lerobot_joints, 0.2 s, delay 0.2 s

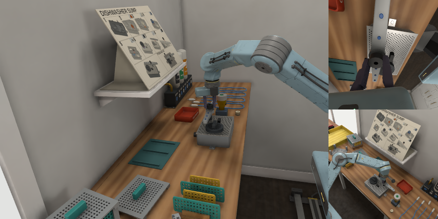R joints -17 49 -61 86 -112 -85 44, 597 -165 134, 0 -2 -100, -94 -35 1, 29. Torso joints 454. Camera 408 931 572, 34 -86 -37, -94 -33 -9
{"j1.pos": -17.3, "j2.pos": 48.6, "j3.pos": -61.3, "j4.pos": 85.8, "j5.pos": -112.4, "j6.pos": -84.6, "j7.pos": 44.3, "grip.pos": 40, "t1.pos": 453.8}

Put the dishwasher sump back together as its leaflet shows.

{"j1.pos": -20.2, "j2.pos": 50.9, "j3.pos": -65.6, "j4.pos": 85.9, "j5.pos": -108.4, "j6.pos": -87.6, "j7.pos": 90.1, "grip.pos": 27, "t1.pos": 453.6}
